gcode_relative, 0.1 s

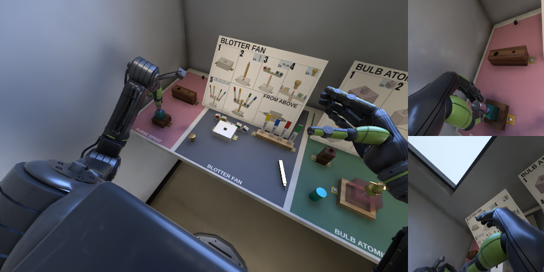R 411 -45 328, 9 100 -4, 99 -8 8, 96, tips 15 -12 123, 21 106 124, 4 106 125, -13 107 122, -28 104 102. L 449 449 109, -2 3 -100, -71 -70 -1, 15, tips 15 -30 124, 24 -58 125, 6 -63 125, -10 -43 56, -22 -42 51. Base. Camera 87 38 556, 54 30 -79, 49 -87 0

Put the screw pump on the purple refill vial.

T2 G91 G1 X-0.5 Y0.8 Z-3.9 A0.0 B0.0 C0.0 S0.6
